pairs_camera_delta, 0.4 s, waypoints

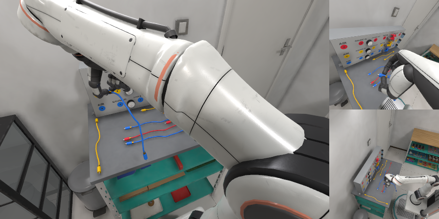R -191 -54 538, -23 71 66, 60 -43 68, 0, tips 25 52 155, 27 79 157, 9 64 88, -14 61 79, -31 59 72. Base. Head -23 38. Camera 586, 0 -78 -62

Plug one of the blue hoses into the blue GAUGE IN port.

position x=-54 y=+5 z=+2 rotation rx=+11.3 ry=+16.6 rz=+11.5 thumb thumb_x=+2 thumb_y=+13 thumb_z=-6 index index_x=+1 index_y=-13 index_z=-7 middle middle_x=+0 middle_y=+0 middle_z=+0 ring ring_x=+0 ring_y=+0 ring_z=+0 little little_x=+1 little_y=-1 little_z=+1 | base forward=+0 left=+0 turn_left=+0.0 | head pan=+0.6 tilt=+0.1
